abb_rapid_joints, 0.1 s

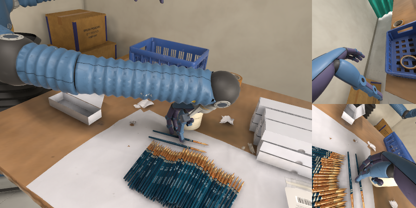R joints 98 59 -92 47 124 -105 -117, 767 -723 17, 0 1 -100, -31 95 1, 18, tips 14 26 144, 23 69 142, 6 49 142, -8 24 72. L joints 107 24 -70 93 63 -97 63, 804 -3 319, 0 0 -100, -100 0 0, 116, tips 15 27 139, 23 -111 142, 6 -111 142, -10 -112 137. Torso joints 221. Camera 542 -1211 456, 24 82 -53, 97 -23 7
T_ROB_R: MoveAbsJ [97.7,58.8,-91.9,46.7,124.4,-104.6,-116.9], vmax, fine, tool0;
T_ROB_R: g_MoveTo 17.9;
T_ROB_R: Set_thumb [14.5,26.3,144.5];
T_ROB_R: Set_index [22.7,69.4,142.1];
T_ROB_R: Set_middle [5.7,48.9,142.3];
T_ROB_R: Set_ring [-8.2,23.5,71.7];
T_ROB_L: MoveAbsJ [107.2,23.8,-70.4,93.0,63.4,-97.3,62.8], vmax, fine, tool0;
T_ROB_L: g_MoveTo 116.2;
T_ROB_L: Set_thumb [15.2,26.8,138.8];
T_ROB_L: Set_index [23.0,-110.9,142.2];
T_ROB_L: Set_middle [6.0,-110.9,142.1];
T_ROB_L: Set_ring [-10.5,-111.6,137.4];
Set_torso [221.5];

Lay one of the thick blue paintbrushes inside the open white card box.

T_ROB_R: MoveAbsJ [97.5,58.9,-91.9,46.8,124.2,-104.4,-117.0], vmax, fine, tool0;
T_ROB_R: g_MoveTo 17.7;
T_ROB_R: Set_thumb [14.4,26.4,144.4];
T_ROB_R: Set_index [23.2,69.6,142.7];
T_ROB_R: Set_middle [5.7,49.1,142.4];
T_ROB_R: Set_ring [-8.2,23.6,71.7];
